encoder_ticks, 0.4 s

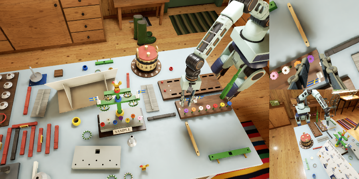R joints -22 53 8 79 7 41 -58, 565 333 135, 2 23 -97, 98 -18 -2, 28. Torso joints 435. Base. Camera 974 871 1108, -11 -57 -81, -98 19 0
1800,2652,2141,2943,2132,2520,1386,28,435,0,0,2048

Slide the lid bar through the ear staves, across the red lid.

1764,2776,2179,2866,2100,2467,1320,28,435,0,0,2048
